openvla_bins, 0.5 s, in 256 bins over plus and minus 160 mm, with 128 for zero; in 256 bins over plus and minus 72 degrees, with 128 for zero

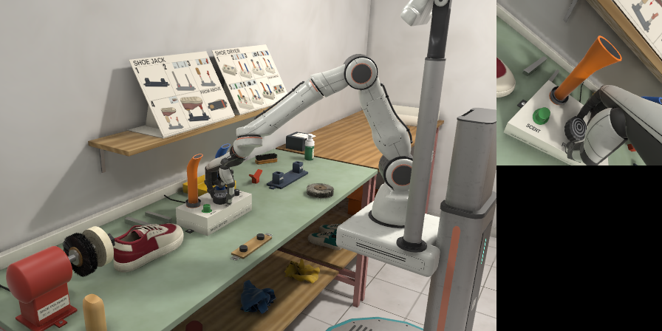R -103 115 1726, 3 91 41, -76 -24 60, 36, tips 22 26 177, 22 106 178, 9 62 105, -14 57 93, -31 56 84. Base. Camera 762, 0 -95 -32

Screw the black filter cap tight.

128 129 129 127 134 132 27 129 140 125 129 115 125 128 128 126 128 128 125 129 128 126 128 128 128
